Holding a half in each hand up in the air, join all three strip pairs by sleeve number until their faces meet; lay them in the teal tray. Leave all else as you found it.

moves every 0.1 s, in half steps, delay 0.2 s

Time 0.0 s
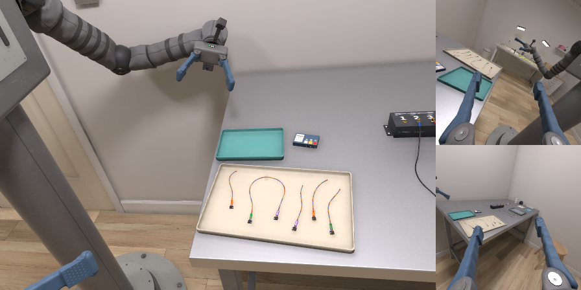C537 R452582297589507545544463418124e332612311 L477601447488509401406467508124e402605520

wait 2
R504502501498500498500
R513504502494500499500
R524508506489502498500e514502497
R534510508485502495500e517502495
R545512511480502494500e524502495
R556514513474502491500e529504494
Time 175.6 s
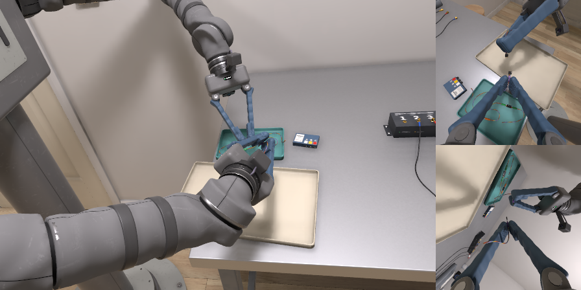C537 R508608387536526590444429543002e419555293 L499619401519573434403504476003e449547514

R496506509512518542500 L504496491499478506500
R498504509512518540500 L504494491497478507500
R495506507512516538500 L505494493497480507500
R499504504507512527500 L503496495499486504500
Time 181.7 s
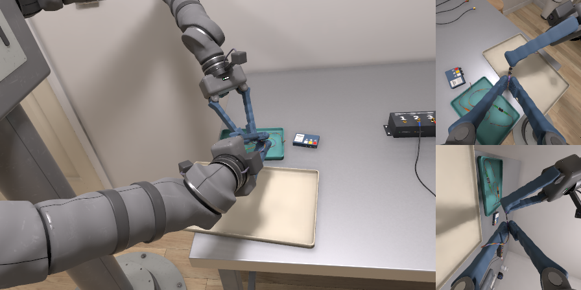C537 R507610390544532584484411542002e419550292 L500617397528575440412496453003e451545510

R499502504 L503498495
R497504505502498502500 L503496493498502498500
R497504507 L505496493
R496506509 L504494491
R494506511
L504492491
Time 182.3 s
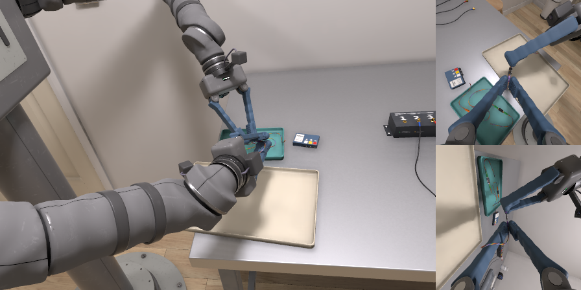C537 R508610389543531585484410541002e419550292 L500617397528575440411496454003e451545510

hold
hold
R496504511 L505494493
R496504509 L503494495
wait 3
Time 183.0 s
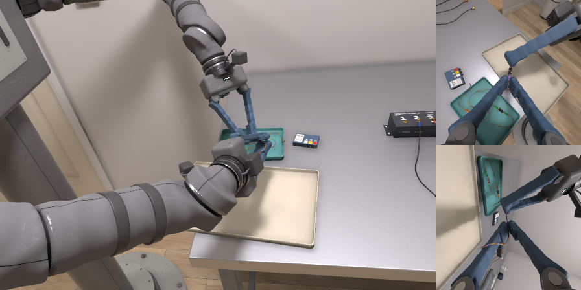C537 R508610389544531585484410541002e419551292 L500617397528575440411496454003e451545510

R497504507 L503496493
R497504507500498502500 L505496493500502498500
hold
R496506511 L506494491
R494506511 L506492491
R493506514
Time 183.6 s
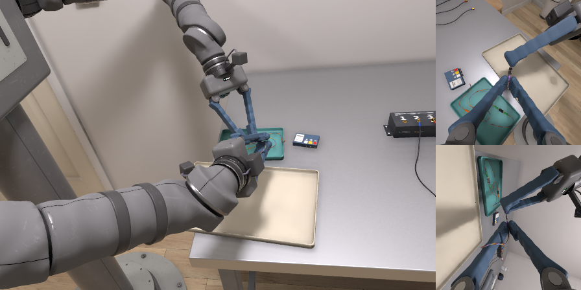C537 R508610389543531585484410541002e419550292 L501617397527575440411496454003e452545510

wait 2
R494504511 L505494493
R496504509 L503494493
hold
L503494495
hold
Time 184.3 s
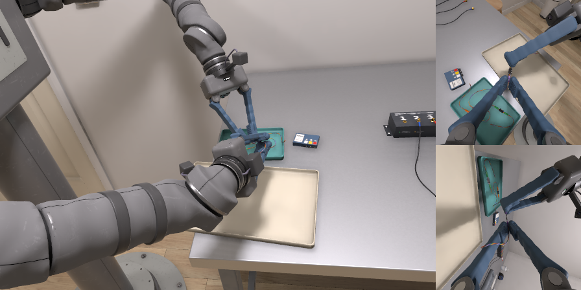C537 R508610389543531585484410541002e419550292 L501617397527575440411496454003e452545510

hold
R499502504 L503496495
R500502500 L502500498
R500502500502498502500
R502500500 L500500500
L500500502
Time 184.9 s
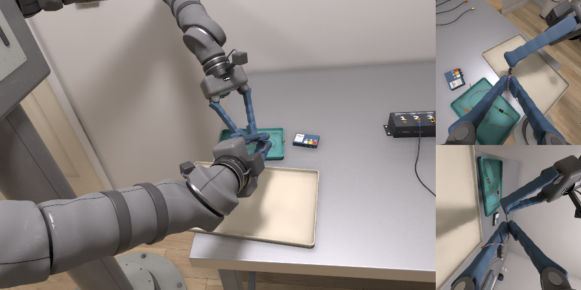C537 R508610389543531585484410541002e419550293 L501617397527575440411496455003e452545510

hold
hold
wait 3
R502500498
hold
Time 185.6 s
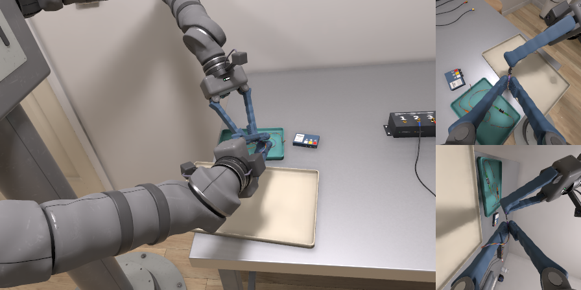C537 R508610390542531586484410540002e420550293 L501617397528575440411496455003e451545510

hold
R502500498500500500510
hold
hold
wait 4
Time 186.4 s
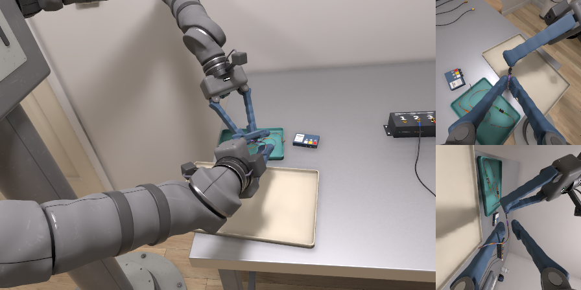C537 R508610389542531585484410540016e420550293 L501617397528575440411496455003e451545510

hold
hold
hold
R498500500
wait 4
R490492482
R480486461 L500498500
R475476438 L496490503504494507500
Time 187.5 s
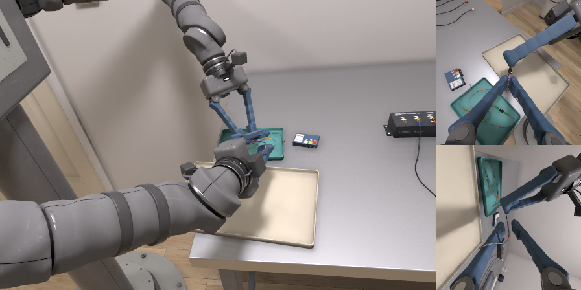C537 R508610389542531586484410540016e420550293 L501617397528575440411496455003e451545510

R479470425 L493480505509486515500
R493466426 L489468508514478522500
R505468434 L488464511518474527500
R510478457 L486462513520472529500
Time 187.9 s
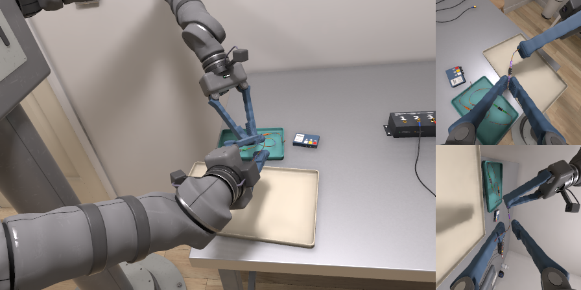C537 R504606379542531585484410540016e415547287 L500615398527577443413493451003e452544510

L485464515520470531500
R503496493 L481468516520470531500
L477476519520470531500
L474484522520470531500
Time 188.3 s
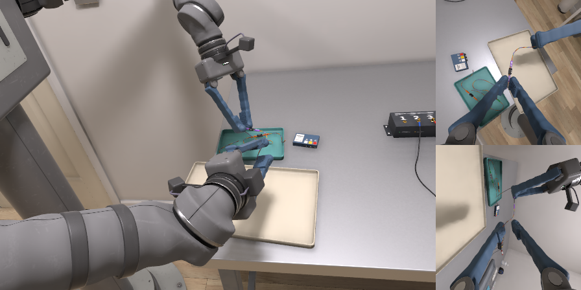C537 R505603372542531586484410540016e412543284 L498609400522587455424486436003e454536506

L470492524520470531500
L467502527520470531500
L465508529518470531500
L463512530518470531500
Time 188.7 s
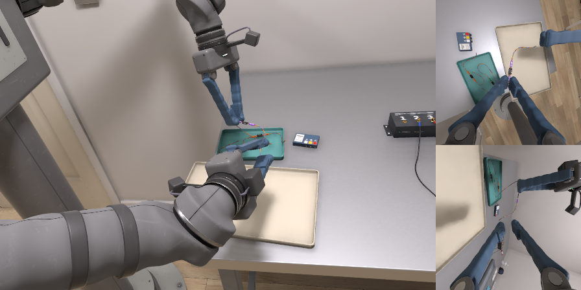C537 R506603372542531586484410540016e412543284 L493607403512594468440482422003e456529501

L463514530518470531500
L461516530520470531500
L463516530520470531500
L463514530518472529500
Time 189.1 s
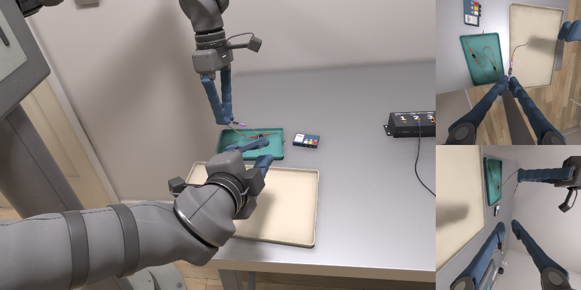C537 R506603372542531586484410540016e412543284 L487609408500598479458481411003e457527498

L469512527518476527500
L477508519512484518500
hold
hold
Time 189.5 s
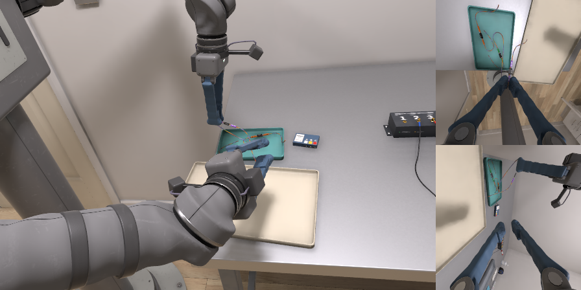C537 R506603372542531586484410540016e412543284 L481611413486598488475485404003e457527495

hold
hold
hold
L506524501
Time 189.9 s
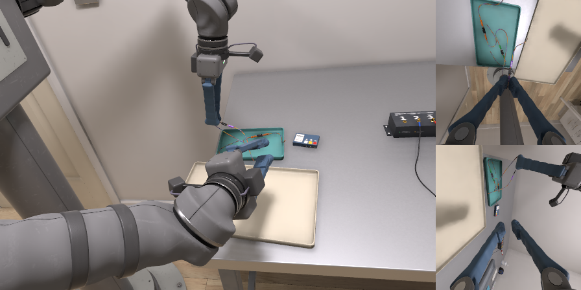C537 R506603372542531586484410540016e412543284 L480611414484598490478486403003e457527494

L515546501
L531556512
L548550525
L560540533497498495500
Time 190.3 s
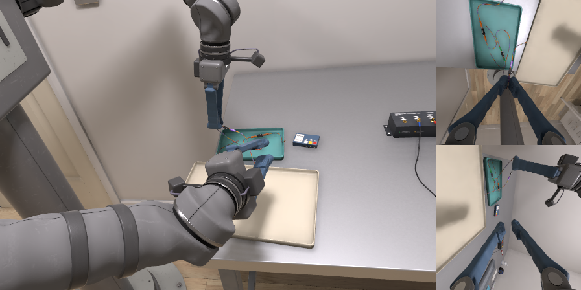C537 R506603372542531586484410540016e412543284 L482616414484598490478486404003e458529494

L565538532496498491500
L566538526497500482500
L563540518496500478500
L555542510495500476500
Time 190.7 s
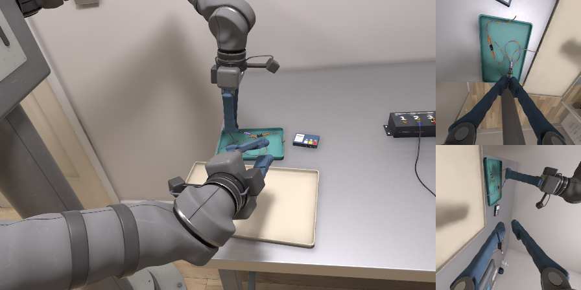C537 R506603372542531585484410540016e412543284 L491623419486598488478486404003e458534494

L547544501494500479500e499520504
L539544492494500481500
R500500498 L531542490495500485500
L518528490
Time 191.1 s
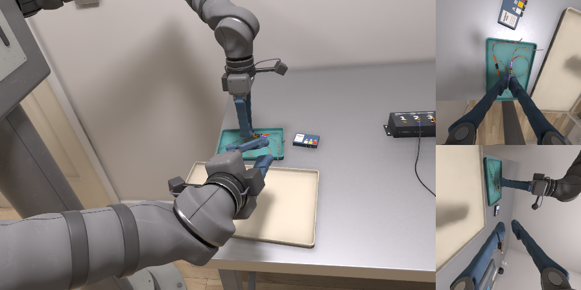C537 R506603372542531586484410540016e412543284 L501631420499599486476486404003e457538495

L509514494499500494500
R500500500
hold
hold
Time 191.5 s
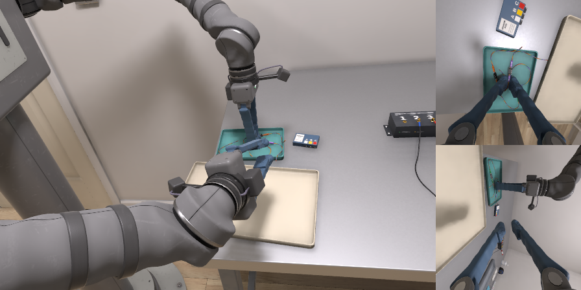C537 R506603372542531586484410540016e412543284 L503634419504599484475486404003e457541494

L500500500500500500510
L500500500500500500507
hold
hold
L500494500500500500516
